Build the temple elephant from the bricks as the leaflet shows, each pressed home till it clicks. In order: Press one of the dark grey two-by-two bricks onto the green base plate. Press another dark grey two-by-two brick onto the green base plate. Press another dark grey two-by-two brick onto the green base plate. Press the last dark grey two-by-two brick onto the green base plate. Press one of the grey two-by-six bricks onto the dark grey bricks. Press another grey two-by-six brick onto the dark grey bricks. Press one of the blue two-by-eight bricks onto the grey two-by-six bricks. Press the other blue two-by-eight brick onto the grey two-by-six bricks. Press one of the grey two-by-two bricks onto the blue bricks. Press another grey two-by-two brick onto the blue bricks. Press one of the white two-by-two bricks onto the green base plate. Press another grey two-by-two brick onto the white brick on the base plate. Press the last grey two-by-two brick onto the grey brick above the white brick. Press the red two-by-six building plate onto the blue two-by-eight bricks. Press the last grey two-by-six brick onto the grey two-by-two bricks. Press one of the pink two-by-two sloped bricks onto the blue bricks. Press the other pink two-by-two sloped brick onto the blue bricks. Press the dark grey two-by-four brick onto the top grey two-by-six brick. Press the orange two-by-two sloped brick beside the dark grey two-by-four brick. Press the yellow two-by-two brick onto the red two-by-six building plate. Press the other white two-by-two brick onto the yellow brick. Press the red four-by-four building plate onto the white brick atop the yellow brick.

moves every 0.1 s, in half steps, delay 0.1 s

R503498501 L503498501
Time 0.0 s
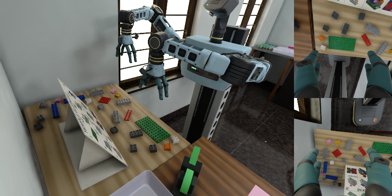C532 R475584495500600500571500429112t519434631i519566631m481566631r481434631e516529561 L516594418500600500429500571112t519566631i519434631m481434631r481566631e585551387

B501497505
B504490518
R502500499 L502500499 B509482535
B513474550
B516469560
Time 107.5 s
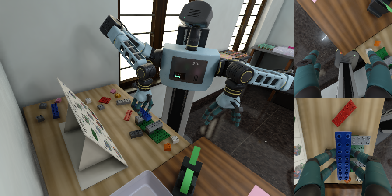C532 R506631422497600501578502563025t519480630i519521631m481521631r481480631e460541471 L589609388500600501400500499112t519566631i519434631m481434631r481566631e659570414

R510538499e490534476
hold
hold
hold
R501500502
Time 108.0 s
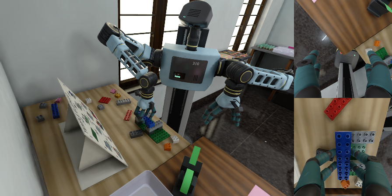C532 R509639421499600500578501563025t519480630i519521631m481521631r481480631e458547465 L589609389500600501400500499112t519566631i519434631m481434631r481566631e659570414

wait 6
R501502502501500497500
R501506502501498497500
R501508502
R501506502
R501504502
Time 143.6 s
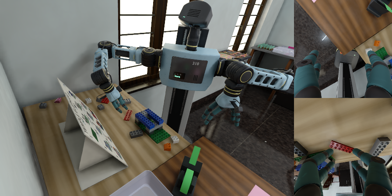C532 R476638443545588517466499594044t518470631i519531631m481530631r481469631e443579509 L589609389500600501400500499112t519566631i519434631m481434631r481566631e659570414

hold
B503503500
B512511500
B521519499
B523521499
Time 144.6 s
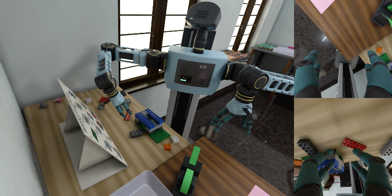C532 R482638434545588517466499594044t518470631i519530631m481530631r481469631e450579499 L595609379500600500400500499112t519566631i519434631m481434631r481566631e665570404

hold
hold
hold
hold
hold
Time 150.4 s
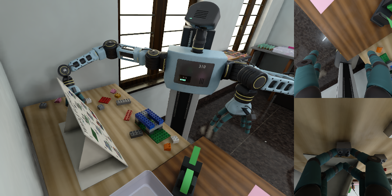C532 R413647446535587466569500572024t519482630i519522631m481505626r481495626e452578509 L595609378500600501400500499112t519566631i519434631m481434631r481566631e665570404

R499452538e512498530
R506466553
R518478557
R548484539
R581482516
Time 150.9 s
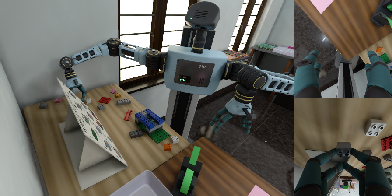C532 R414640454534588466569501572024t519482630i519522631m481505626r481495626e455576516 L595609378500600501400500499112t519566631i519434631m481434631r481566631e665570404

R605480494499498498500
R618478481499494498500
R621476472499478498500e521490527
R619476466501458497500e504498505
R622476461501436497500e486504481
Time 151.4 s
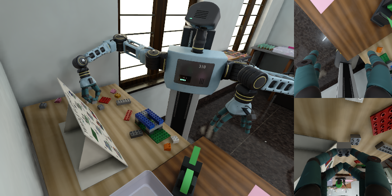C532 R435636452536588468566501575024t519482630i519522631m481505626r481495626e463571527 L595609378500600501400500499112t519566631i519434631m481434631r481566631e665570404

R625478456501418497500e470508459
R626478454501408497500e460512439
R624478454502404499500t499525489i501460477e453522425
R622478455502404499500
R621478453502404499500t500525489i501460477
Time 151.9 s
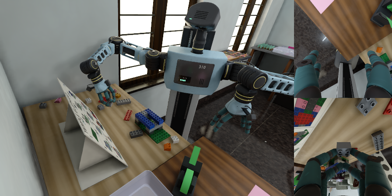C532 R461631443548588494514499599024t519482630i519522631m481505626r481495626e457573519 L595609378500600501400500499112t519566631i519434631m481434631r481566631e665571404

R628478453502404499500i501460477
R634478451502408499500i501460477
R630480454502426499500i501460477
R627482456502446499500i501460477
R627484458499468498500i501460477
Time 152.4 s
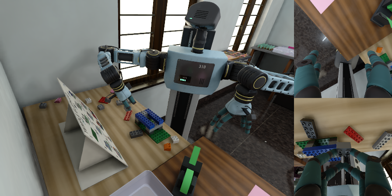C532 R491626431537588530443496582024t519481630i519522631m481505626r481495626e448580491 L595609378500600501400500499112t519566631i519434631m481434631r481566631e665570404

R632486454i501460477
R634494453i501460477e527518380
R630502454i502460477e536514384
R604518465i502460477
R572530477i502460477
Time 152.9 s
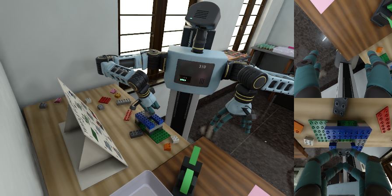C532 R519625421534588534434496575024t519481630i519522631m481505626r481495626e451586463 L595609378500600500400500499112t519566631i519434631m481434631r481566631e665570404

R538534488i502460477
R515530495i502460477
R504520501i502460477
Ri502460477
Rt500525490i502460477
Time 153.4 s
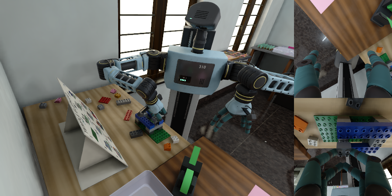C532 R526631418535588533435497576024t519481630i519522631m481505626r481495626e455589456 L595609378500600500400500499112t519566631i519434631m481434631r481566631e665570404

Ri502460477
Ri502460477
Rt500525489i502460477
Ri502460477
Ri502460477
Ri502460477
Ri502460477
Ri502460477
Ri502460476
R498504501i502460476
R496508501499500498500i502460476
R497510503i502460477
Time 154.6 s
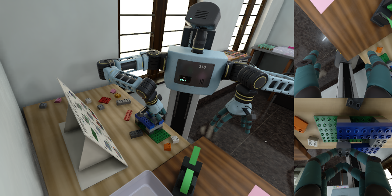C532 R526631418535588533435497576025t519481631i519522631m481505626r481495626e455589456 L595609378500600501400500499112t519566631i519434631m481434631r481566631e665570404

R499508503i502460477
R501506502i502460476
R501504502i502460476
Ri503460476
Ri503460476
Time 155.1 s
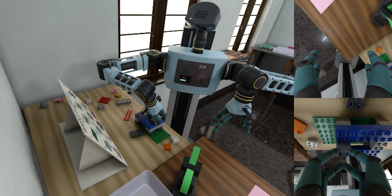C532 R526633418536587533435498576024t519481631i519522631m481505626r481495626e454590457 L595609378500600501400500499112t519566631i519434631m481434631r481566631e665570404

Ri503460476
Ri503460476
Ri503460476
R501500502i503460476
R501502502i503460476
R501506502497500499500i503460476
R501512502i503460476
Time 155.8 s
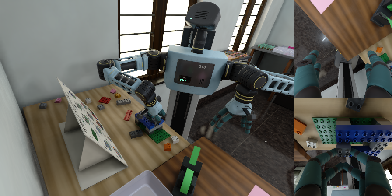C532 R526634418536587533435498576024t519481631i519522631m481505626r481495626e454590457 L595609378500600501400500499112t519566631i519434631m481434631r481566631e665570404

R501518502i503460476
R501516502i503460476
R501512502i503460476
Ri503460476
R501504502i503460476
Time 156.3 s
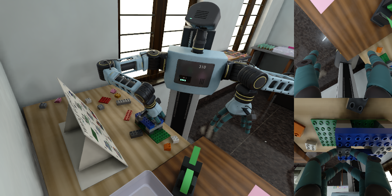C532 R526637418536587532435499576024t519481631i519522631m481505626r481495626e454591457 L595609378500600501400500499112t519566631i519434631m481434631r481566631e665570404

R501504502i503460476
Ri503460476
Ri503460476
Ri503460476
Ri503460476
Ri503460476
R501504502i503460476
R501508502i503460476
R501510502i503460476
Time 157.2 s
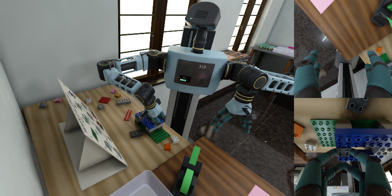C532 R526637418536588532435499576024t519481631i519522631m481505626r481495626e454591458 L595609378500600501400500499112t519566631i519434631m481434631r481566631e665570404

R501514502i503460476
R501516502i503460476
R501514502i504460476
Ri504460476
R501512502i504460476
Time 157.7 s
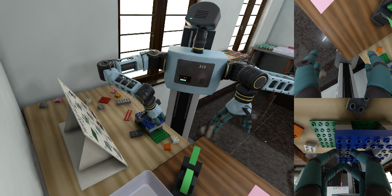C532 R526638418536588532435499576024t518481631i519522631m481505626r481495626e454591458 L595609379500600500400500499112t519566631i519434631m481434631r481566631e665570404

Rt500526487i500461479
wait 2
R499504503t500514495i500478492m500490494r500510494
R499498503500500500500t500500501i500499500m500499500r500499500
Rt500498500i500502500m500502500r500498500
R501496502t500496500i500504500m500504500r500496500
R501482502500498500500t500490500i500510500m500515503r500486503
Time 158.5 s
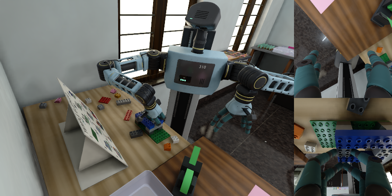C532 R525638418536588531435499576028t518480631i519524631m481506626r481493626e454591457 L595609378500600501400500499112t519566631i519434631m481434631r481566631e665570404

R504464501498492501500t501488500i500511500m500519504r500482504
R513452496495476504500t501493500i500505500m500518504r500483504
R527450487492456507500i500499500m500512502r500488502
R545466475488434510500m500507501r500493501
R559486467484418509500r500496501
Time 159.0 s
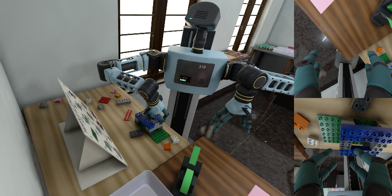C532 R526632418532589533429499571048t519469631i519533631m481525630r481476630e457589452 L595609378500600500400500499112t519566631i519434631m481434631r481566631e665570404

R566506464480410509500r500497501e587492399
R567518466477406505500e584480415
R565528467475406502500m500501500r500499500e577476432
R561534468477410499500e574484443
R550542474480426498500
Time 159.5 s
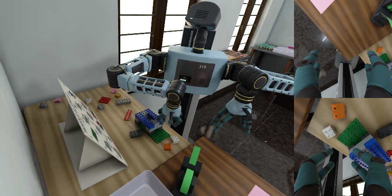C532 R539632410504595532401500514046t519469631i519531631m481529631r481470631e474587432 L595609378500600501400500499112t519566631i519434631m481434631r481566631e665570404

R536544482484446497500
R518542492491470497500
R506534498
R501522502
hold
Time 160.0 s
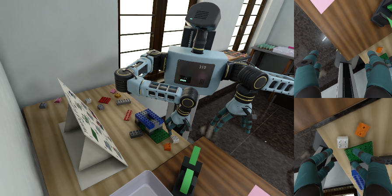C532 R547641405493598521405500470046t519469631i519531631m481530631r481470631e482588426 L595609378500600501400500499112t519566631i519434631m481434631r481566631e665571404

hold
hold
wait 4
R498500501
hold
hold
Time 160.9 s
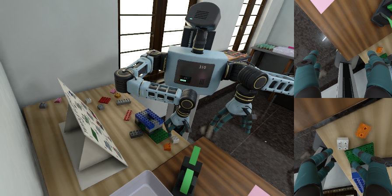C532 R547643405493598520405500469046t519469631i519531631m481530631r481470631e481589426 L595609378500600501400500499112t519566631i519434631m481434631r481566631e665571404

R499498503
hold
R501500502
R501512502500498500500t500505500i500491499m500492499r500508499
R501524504t500503500i500498500m500499500r500502500
R501532504t500507499i500489498m500489498r500511498
R501534502t500499500i500502500m500502500r500498500
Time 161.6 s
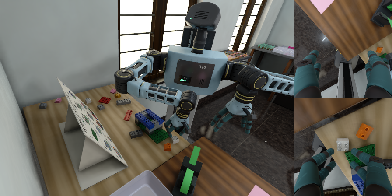C532 R547644405493598520405500469038t519472631i519527631m481527630r481473631e482589426 L595609378500600501400500499112t519566631i519434631m481434631r481566631e665571404

R501528502t500499500
R499520503m500505501r500495501
hold
R499504503
hold
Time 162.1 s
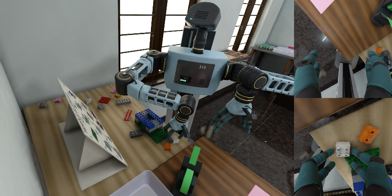C532 R547650405493598520405500469040t519472631i519528631m481528631r481472631e482592426 L595609378500600501400500499112t519566631i519434631m481434631r481566631e665571404

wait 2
Rt500511500i500489500m500489500r500512500
hold
Rt500511500i500488500m500488500r500512500
Rt500503499i500494498m500495498r500505498
Rt500512495i500479491m500484493r500516492
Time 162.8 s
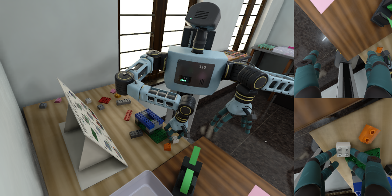C532 R547650405493598520405500469027t519479632i519523632m481518631r481482631e482592427 L595609378500600501400500499112t519566631i519434631m481434631r481566631e665571404

Rt500521490i500466482m500473485r500527484
Rt500523488i500464480m500474484r500527483
Rt500526488i500462479m500479487r500521487
Rm500480488r500520488
hold
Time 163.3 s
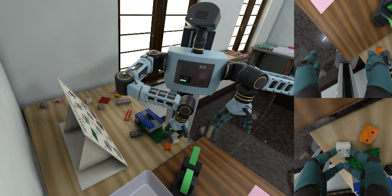C532 R547650405493598520405500469025t519480630i519521631m481505625r481495625e482592427 L595609378500600501400500499112t519566631i519434631m481434631r481566631e665571404

hold
R501480502
R496460501500498500500
R484450503498488501500
R466452506498478501500
R438464511499462503500
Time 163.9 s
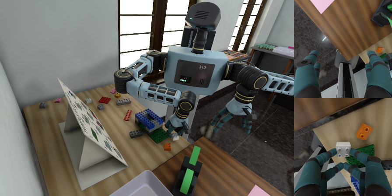C532 R545644405492598519406500465025t519480630i519521631m481506626r481495625e481590427 L595609378500600501400500499112t519566631i519434631m481434631r481566631e665571404

R419482515499450503500
R421504515499452503500
R438522511501462502500
R466530506501478502500
R486530502
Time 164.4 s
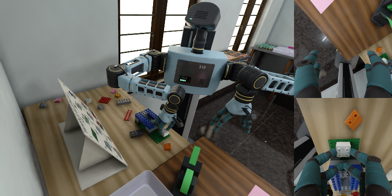C532 R531643408486598515422498438025t519480630i519521631m481506626r481495625e471587434 L595609378500600501400500499112t519566631i519434631m481434631r481566631e665571404

hold
R499510503
hold
R501500502
hold
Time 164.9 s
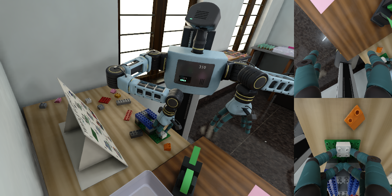C532 R530646408485598515423498436025t519480630i519521631m481506626r481495625e470589435 L595609378500600501400500499112t519566631i519434631m481434631r481566631e665571404

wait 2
R501502504
R501504504501500502500
R501506504t499524490
R501506502
hold
R501504502
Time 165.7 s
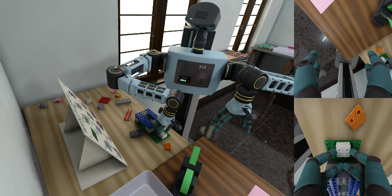C532 R530647408484598515423498436025t518480630i519521631m481506626r481495625e471589434 L595609378500600501400500499112t519566631i519434631m481434631r481566631e665571404

hold
hold
hold
R501504502
R499508503
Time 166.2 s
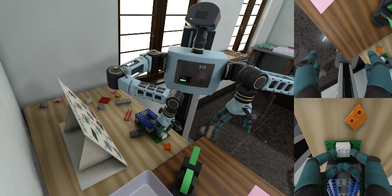C532 R530648408484598515423497436025t518480630i519521631m481506626r481495625e471589434 L595609378500600501400500499112t519566631i519434631m481434631r481566631e665571404

R499512503
R499516503
R501516502
R501516502
hold
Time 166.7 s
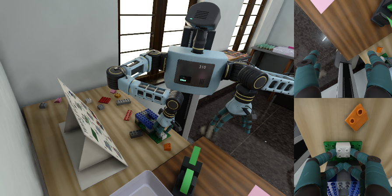C532 R530649408485598514423497436024t518480630i519521631m481506626r481495625e471590434 L595609379500600500400500499112t519566631i519434631m481434631r481566631e665571404

Rt501525489
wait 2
R499506503t500513496i500479493m500489495r500510495
R501498502500500500500t499500500i500499500m500501500r500501500
Rt500498500i500502500m500502500r500498500
R501496502t500496500i500504500m500504500r500496500
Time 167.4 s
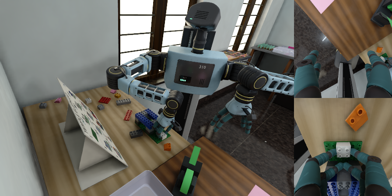C532 R530649408485598514423497436026t518480630i519522631m481507626r481495626e470590435 L595609378500600501400500499112t519566631i519434631m481434631r481566631e665571404

R499482503t500490500i500509499m500514502r500484502
R503466501t500488501i500509500m500518504r500481504
R510456493503500501500t500494501i500504500m500517504r500482504
R522456483503502503500m500511502r500488503
R529462474503502503500m500507501
